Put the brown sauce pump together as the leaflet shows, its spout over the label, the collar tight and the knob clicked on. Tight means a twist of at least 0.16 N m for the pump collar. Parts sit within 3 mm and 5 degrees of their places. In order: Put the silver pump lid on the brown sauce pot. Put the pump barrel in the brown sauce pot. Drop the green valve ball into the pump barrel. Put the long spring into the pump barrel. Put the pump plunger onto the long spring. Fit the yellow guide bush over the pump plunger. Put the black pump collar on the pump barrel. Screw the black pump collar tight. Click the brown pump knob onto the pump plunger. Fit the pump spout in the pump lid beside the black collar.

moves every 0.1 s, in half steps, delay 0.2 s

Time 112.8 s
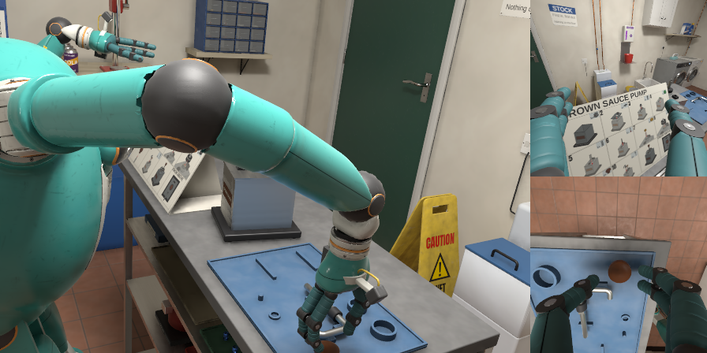C521 R540628412500600500416500445049t500466646i512533647m488532646e485534377 L421554606599517499499501400126t500575645i512426647m488426647e333609585

R500518500t500506500i500495500m500495500
R500506500t500506500i500495500m500495500
Rt500506500i500495500m500495500
Rt500506500i500495500m500495500
Rt500501500i500495500m500495500
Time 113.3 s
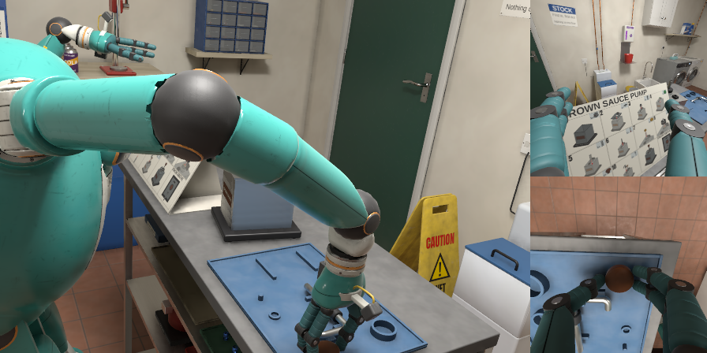C521 R540633412500600500416500445035t500474646i512526647m488526646e486536378 L422554606599517499499501400126t500575645i512426647m488426647e333609585

Rt500508498i500495499m500495499
R500498500t500521491i500485495m500486495
R498482504t500533484i500476491m500477491
R496466515500498498500t500534482i500474489m500474489
R489454544503498494500i500472489m500473489
